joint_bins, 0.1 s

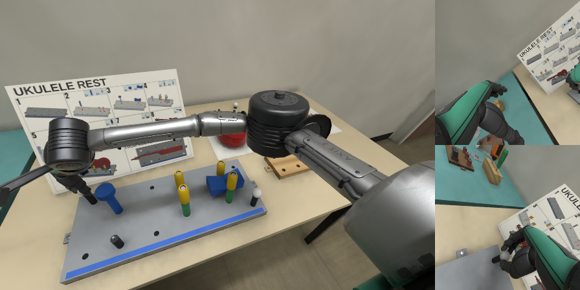R joints 90 5 -91 89 -127 63 -128, 472 187 87, 2 0 -100, 77 64 1, 15, tips 14 30 124, 24 59 126, 5 61 125, -10 43 56, -22 42 51. L joints 5 90 35 109 89 -85 19, 448 419 325, 0 -1 -100, -100 0 0, 96, tips 15 12 123, 21 -106 124, 4 -106 125, -13 -107 122, -28 -104 102. Torso joints 238. Base. Head -20 36. Camera 139 -30 473, 68 -28 -68, -34 -94 4

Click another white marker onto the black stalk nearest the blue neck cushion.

128 128 128 128 128 128 128 5 127 123 129 128 131 129 128 130 129 128 128 128 128 128 128 128 128 128 128 128 128 128 255 128 128 128 128 128 128 128 128 128 128 128 128 128 128 128 128 128 128 128 128 128
